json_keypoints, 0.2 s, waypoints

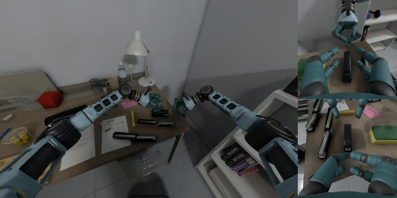R 577 -162 45, -4 78 -62, 100 6 0, 0, tips 1 0 133, 19 13 105, -19 13 106, -19 -12 106. L 573 -63 104, 5 -87 -49, -100 -6 0, 40, tips 19 28 131, 19 -28 131, -19 -28 131, -19 28 131. Base. Head 0 42. Camera 138 -1 542, 74 0 -67, 0 -100 0
{"right": {"points": [582.8, -255.8, 118.8, 567.5, -162.1, 44.7, 587.5, -161.0, 44.7], "thumb": [0.9, 0.2, 132.7], "index": [18.6, 13.0, 105.5], "middle": [-18.6, 12.7, 105.5], "ring": [-18.6, -12.3, 105.5]}, "left": {"points": [566.5, 41.9, 162.5, 543.0, -64.6, 104.1, 602.6, -61.0, 104.1], "thumb": [18.6, 28.2, 131.1], "index": [18.6, -27.8, 131.0], "middle": [-18.6, -28.1, 131.3], "ring": [-18.6, 28.0, 131.1]}, "base": [0.0, 0.0, 0.000], "head": [0.001, 0.732]}

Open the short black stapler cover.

{"right": {"points": [583.4, -247.3, 108.9, 567.1, -153.8, 34.8, 587.2, -152.4, 34.8], "thumb": [1.0, 0.3, 132.7], "index": [18.6, 13.1, 105.4], "middle": [-18.6, 13.2, 105.0], "ring": [-18.6, -12.4, 105.4]}, "left": {"points": [567.1, 27.3, 155.3, 543.5, -79.1, 96.9, 603.4, -75.5, 96.9], "thumb": [18.6, 27.7, 131.1], "index": [18.6, -28.0, 131.0], "middle": [-18.6, -28.3, 131.2], "ring": [-18.6, 28.2, 131.1]}, "head": [0.002, 0.732]}
